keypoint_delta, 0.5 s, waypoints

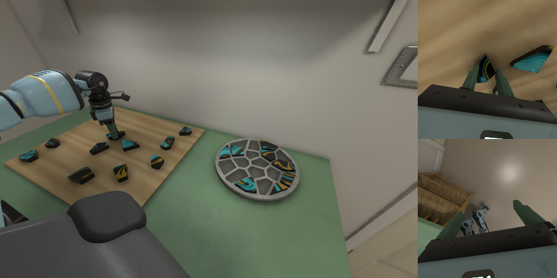R 459 280 -254, -1 100 0, 34 0 -94, 110. L -387 387 538, 0 100 0, 44 0 -90, 38. Base. Head 40 38. Camera 422, 0 61 79, 100 0 0

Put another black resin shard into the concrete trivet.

L507474499494499508505499491 B500500500
